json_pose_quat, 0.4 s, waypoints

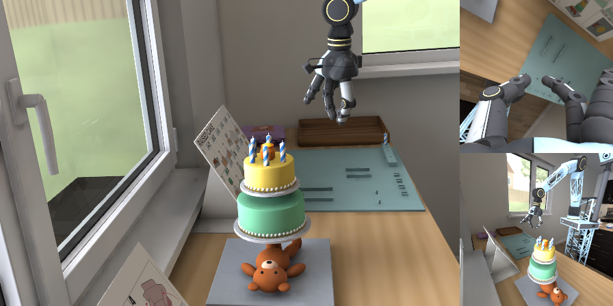R 660 210 1065, 6 -4 -100, 73 -68 8, 20, tips 0 -23 176, 30 123 159, 0 21 178, -30 125 157. Camera 235 1447 1398, 51 -81 -31, -86 -51 -9
{"arm": {"position": [0.660, 0.210, 1.065], "rotation": [0.033, 0.916, 0.399, 0.021], "gripper": 0.020, "thumb": [0.000, -0.023, 0.176], "index": [0.030, 0.123, 0.159], "middle": [0.000, 0.021, 0.178], "ring": [-0.030, 0.125, 0.157]}}

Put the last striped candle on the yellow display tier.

{"arm": {"position": [0.661, 0.065, 1.024], "rotation": [0.035, 0.850, 0.525, 0.024], "thumb": [0.000, -0.022, 0.176], "index": [0.030, 0.125, 0.156], "ring": [-0.030, 0.126, 0.156]}}
